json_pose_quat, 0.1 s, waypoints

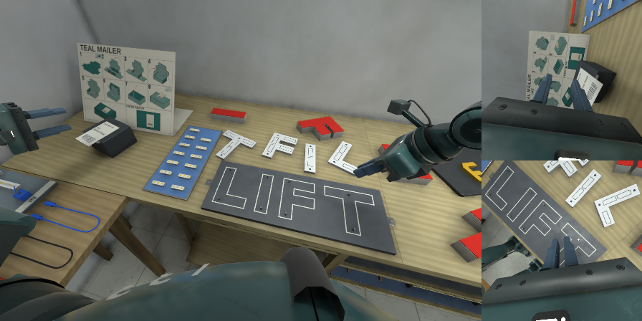R 479 -173 156, 26 39 -88, 83 -56 0, 10. L 430 619 188, 92 -29 -28, -27 9 -96, 38. Base. Head 15 46. Camera 107 21 508, 67 18 -72, 26 -97 0
{"right": {"position": [0.479, -0.173, 0.156], "rotation": [0.112, -0.857, -0.455, -0.212], "gripper": 0.010}, "left": {"position": [0.430, 0.619, 0.188], "rotation": [0.356, -0.472, 0.645, -0.484], "gripper": 0.038}, "base": [0.000, 0.000, 0.000], "head": [0.262, 0.803]}

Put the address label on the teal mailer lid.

{"right": {"position": [0.478, -0.174, 0.156]}, "left": {"position": [0.430, 0.618, 0.188], "rotation": [0.354, -0.472, 0.646, -0.483]}, "base": [-0.002, 0.007, 0.003], "head": [0.260, 0.802]}
